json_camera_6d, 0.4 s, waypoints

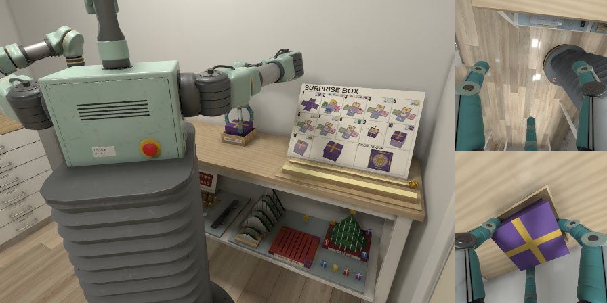R 55 -123 1259, 5 89 45, -2 -45 89, 105, tips 0 -64 147, 50 26 147, -53 29 147. L -551 -183 1074, 5 90 44, 99 -8 6, 142, tips 0 82 147, 71 -41 147, -71 -41 147. Base. Camera 1342, -4 -90 -44
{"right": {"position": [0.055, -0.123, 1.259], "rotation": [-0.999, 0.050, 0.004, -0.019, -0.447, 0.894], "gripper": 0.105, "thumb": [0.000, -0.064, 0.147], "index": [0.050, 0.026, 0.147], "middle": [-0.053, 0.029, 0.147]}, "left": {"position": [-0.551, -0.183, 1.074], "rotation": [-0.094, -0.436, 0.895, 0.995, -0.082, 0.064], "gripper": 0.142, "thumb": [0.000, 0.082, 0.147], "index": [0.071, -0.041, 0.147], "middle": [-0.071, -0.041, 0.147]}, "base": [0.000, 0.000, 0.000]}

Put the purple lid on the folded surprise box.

{"right": {"position": [0.054, -0.119, 1.261], "rotation": [-0.999, 0.049, 0.005, -0.018, -0.448, 0.894], "gripper": 0.090, "thumb": [-0.001, -0.054, 0.148], "index": [0.046, 0.024, 0.148], "middle": [-0.043, 0.019, 0.147]}, "left": {"position": [-0.552, -0.183, 1.074], "rotation": [-0.094, -0.436, 0.895, 0.995, -0.082, 0.064], "gripper": 0.142, "thumb": [0.000, 0.082, 0.147], "index": [0.071, -0.041, 0.147], "middle": [-0.071, -0.041, 0.147]}, "base": [0.000, 0.000, 0.000]}
